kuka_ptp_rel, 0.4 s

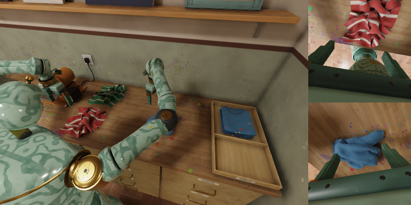R joints 120 43 -89 74 -128 128 -86, 601 -309 175, 4 2 -100, 95 -32 3, 97. L joints 143 43 -96 121 163 -114 116, 382 156 217, 0 0 -100, 0 -100 0, 110. Torso joints 220. Base. Camera -17 -499 738, 70 22 -68, 29 -96 -1

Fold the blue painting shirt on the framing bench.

R: PTP_REL {A1 -4.40, A2 0.39, A3 3.30, A4 -1.58, A5 -1.79, A6 -3.61, A7 14.90}
R: GRIP(91.0)
